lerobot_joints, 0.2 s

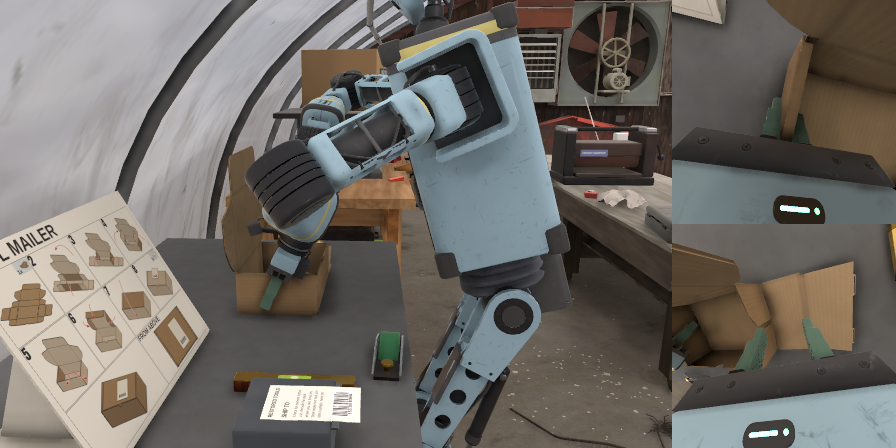R joints 112 41 -117 126 69 -51 86, 384 -110 112, 15 29 -95, 11 -96 -27, 50. L joints 82 51 -107 131 28 -78 99, 367 210 27, 42 4 -91, 10 -100 0, 9. Torso joints 477. Base. Camera 46 1244 446, 17 -96 -24, -98 -17 0
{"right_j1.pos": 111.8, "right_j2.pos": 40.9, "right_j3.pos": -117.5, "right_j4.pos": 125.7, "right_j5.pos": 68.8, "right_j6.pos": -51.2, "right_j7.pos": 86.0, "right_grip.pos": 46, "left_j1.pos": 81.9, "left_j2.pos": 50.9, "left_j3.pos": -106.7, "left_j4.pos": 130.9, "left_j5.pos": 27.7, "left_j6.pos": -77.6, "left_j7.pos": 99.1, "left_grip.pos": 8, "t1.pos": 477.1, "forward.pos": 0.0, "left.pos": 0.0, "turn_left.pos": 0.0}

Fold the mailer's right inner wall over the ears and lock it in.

{"right_j1.pos": 110.0, "right_j2.pos": 52.1, "right_j3.pos": -118.3, "right_j4.pos": 123.5, "right_j5.pos": 81.9, "right_j6.pos": -41.1, "right_j7.pos": 65.3, "right_grip.pos": 46, "left_j1.pos": 81.2, "left_j2.pos": 50.7, "left_j3.pos": -107.1, "left_j4.pos": 130.2, "left_j5.pos": 26.4, "left_j6.pos": -77.1, "left_j7.pos": 99.6, "left_grip.pos": 4, "t1.pos": 476.7, "forward.pos": 0.1, "left.pos": 0.0, "turn_left.pos": 0.0}
